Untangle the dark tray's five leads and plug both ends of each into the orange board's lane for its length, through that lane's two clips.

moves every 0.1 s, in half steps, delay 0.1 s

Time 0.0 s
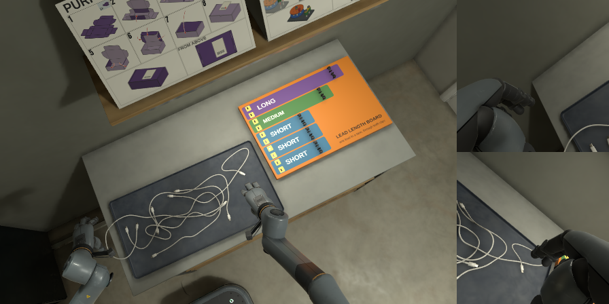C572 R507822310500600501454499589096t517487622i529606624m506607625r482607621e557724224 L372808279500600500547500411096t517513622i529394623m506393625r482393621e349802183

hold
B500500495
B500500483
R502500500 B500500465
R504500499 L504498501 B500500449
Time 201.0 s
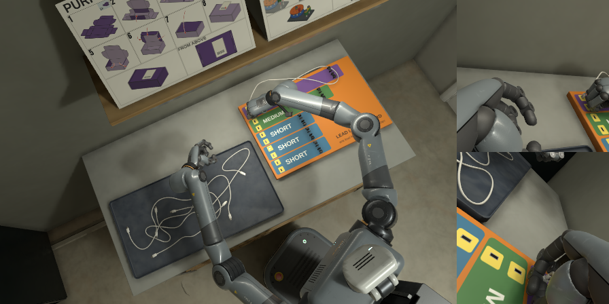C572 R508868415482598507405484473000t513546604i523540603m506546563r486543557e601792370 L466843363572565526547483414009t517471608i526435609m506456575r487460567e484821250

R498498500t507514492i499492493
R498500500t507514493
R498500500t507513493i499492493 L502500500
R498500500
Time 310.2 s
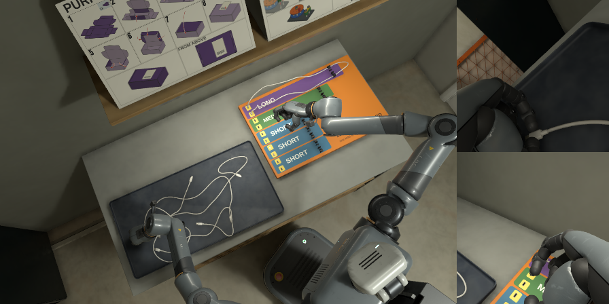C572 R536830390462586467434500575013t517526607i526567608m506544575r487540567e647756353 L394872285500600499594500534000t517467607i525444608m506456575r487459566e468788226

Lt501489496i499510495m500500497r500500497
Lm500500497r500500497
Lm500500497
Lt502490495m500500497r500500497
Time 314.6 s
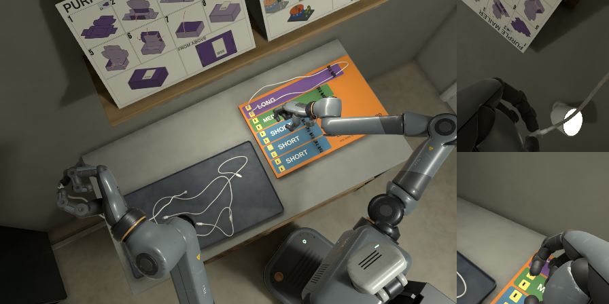C572 R536830390462587467434500575013t517526607i526567608m506544575r487540567e647756353 L416652291402480505495500400000t517466607i525445609m506455563r486457556e490720206

L496444499502500511500
L497470497501500506500
hold
hold
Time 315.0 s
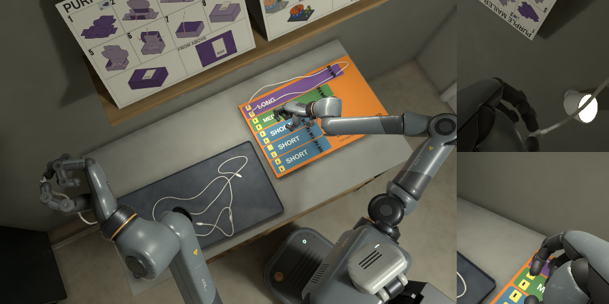C572 R536830390462586467434500575013t517526607i526567608m506544575r487540567e647756353 L415639291404472505494500400000t517466607i525445609m506455563r486457556e493717217

hold
hold
hold
hold
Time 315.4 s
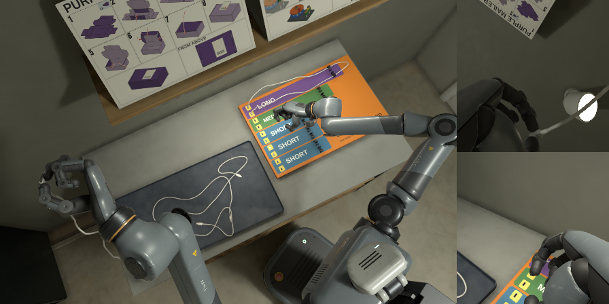C572 R536830390462587467434500575013t517526607i526567608m506544575r487540567e647756353 L415639291404472505494500400000t517466607i525445609m506455563r486457556e493717216

hold
hold
hold
hold
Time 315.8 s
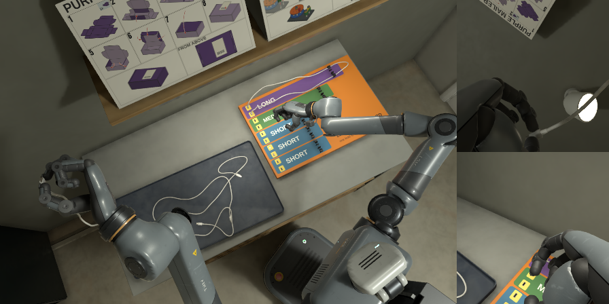C572 R536830390462586467434500575013t517526607i526567608m506544575r487540567e647756353 L415639291404472505495500400000t517466607i525445609m506455563r486457556e493717216

hold
hold
hold
hold
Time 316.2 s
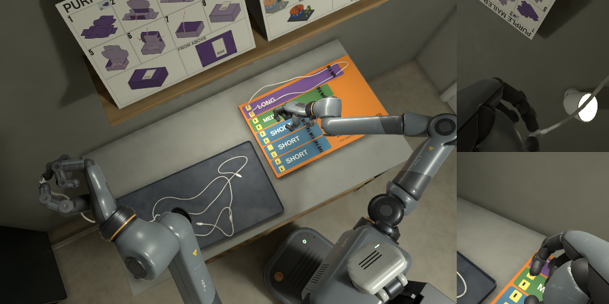C572 R536830390462586467434500575013t517526607i526567608m506544575r487540567e647756353 L415639291404472505494500400000t517466607i525445609m506455563r486457556e493717216

hold
hold
hold
hold
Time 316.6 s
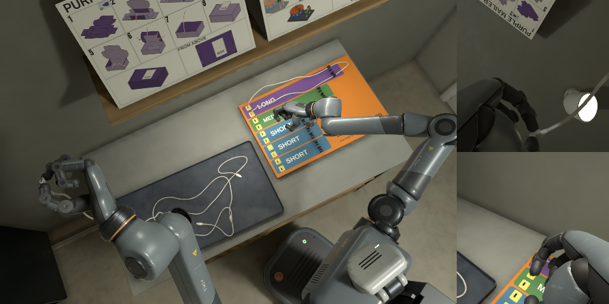C572 R536830390462586467434500575013t517526607i526567608m506544575r487540567e647756353 L415639291404472505494500400000t517466607i525445609m506455563r486457556e493717216

hold
hold
hold
hold
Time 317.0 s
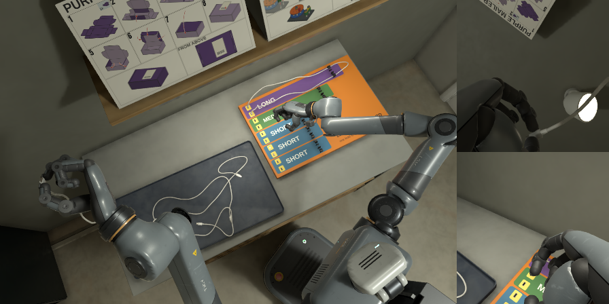C572 R536830390462586467434500575013t517526607i526567608m506544575r487540567e647756353 L415639291404472505494500400000t517466607i525445609m506455563r486457556e493717216

hold
hold
hold
hold
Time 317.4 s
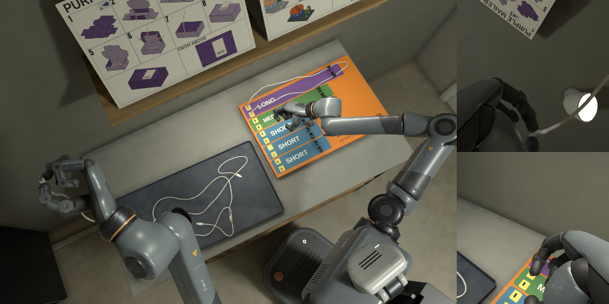C572 R536830390462586467434500575013t517526607i526567608m506544575r487540567e647756353 L415639291404472505494500400000t517466607i525445609m506455563r486457556e493717216

hold
hold
hold
hold
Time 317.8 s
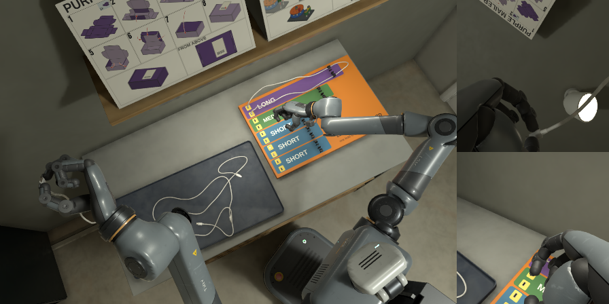C572 R536830390462586467434500575013t517526607i526567608m506544575r487540567e647756353 L415639291404472505494500400000t517466607i525445609m506455563r486457556e493717216

hold
hold
hold
hold
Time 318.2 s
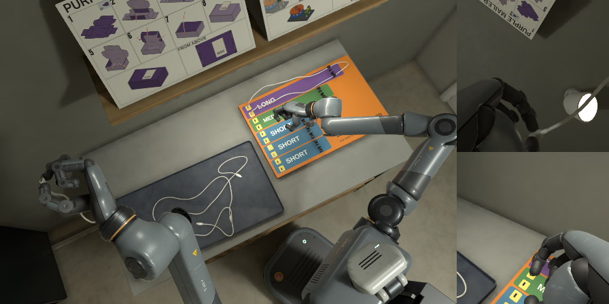C572 R536830390462586467434500575013t517526607i526567608m506544575r487540567e647756353 L415639291404472505494500400000t517466607i525445609m506455563r486457556e493717216

hold
hold
hold
hold
